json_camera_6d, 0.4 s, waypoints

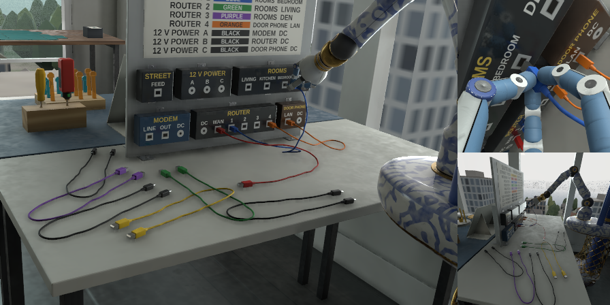R 205 -215 1638, -44 30 85, 25 95 -21, 6, tips 0 -6 144, 13 6 145, -12 5 145. Base. Camera 1315, 7 -95 -32
{"arm": {"position": [0.205, -0.215, 1.638], "rotation": [0.864, -0.122, 0.489, 0.251, 0.946, -0.206], "gripper": 0.006, "thumb": [0.000, -0.006, 0.144], "index": [0.013, 0.006, 0.145], "middle": [-0.012, 0.005, 0.145]}, "base": [0.000, 0.000, 0.000]}

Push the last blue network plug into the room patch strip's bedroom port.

{"arm": {"position": [0.199, -0.218, 1.645], "rotation": [0.863, -0.123, 0.490, 0.251, 0.946, -0.205], "gripper": 0.009, "thumb": [0.001, -0.003, 0.143], "index": [-0.017, -0.001, 0.126], "middle": [0.016, -0.002, 0.127]}, "base": [0.000, 0.000, 0.000]}
